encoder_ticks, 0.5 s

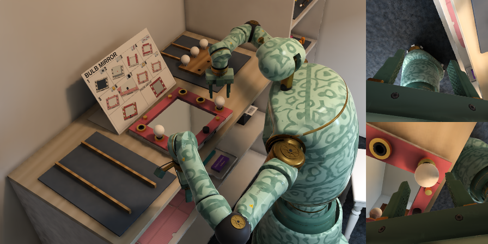R joints 106 58 -76 134 -124 125 110, 406 -222 900, -1 0 -100, -98 -22 1, 59. L joints 121 73 -87 127 146 -124 -52, 425 315 930, 1 0 -100, 49 -87 1, 72. Torso joints 173. Base. Camera 172 1141 2029, 21 -70 -68, -97 -24 -5
3254,2707,1188,3569,638,3465,3304,59,3422,2880,1061,3496,3712,634,1459,72,173,0,0,2048

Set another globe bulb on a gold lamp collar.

3282,2700,1198,3558,656,3492,3288,59,3422,2880,1061,3496,3712,634,1459,72,172,0,0,2048
